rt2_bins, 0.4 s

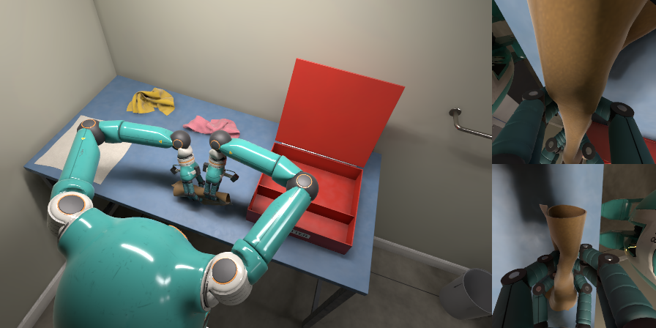R 375 -51 90, -34 -1 -94, -94 -1 34, 5, tips 0 -24 144, 12 -2 145, -12 -2 146. L 378 8 42, -34 -41 -85, 94 -14 -31, 0, tips 0 9 143, 12 -3 145, -12 -5 146. Base. Camera -148 -302 1053, 59 16 -79, 35 -94 7

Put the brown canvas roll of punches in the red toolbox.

0 127 128 135 128 128 128 255 128 128 128 128 128 128 128 128 128 127 132 144 148 128 128 255 128 128 128 128 128 128 128 128 128 128 128 128
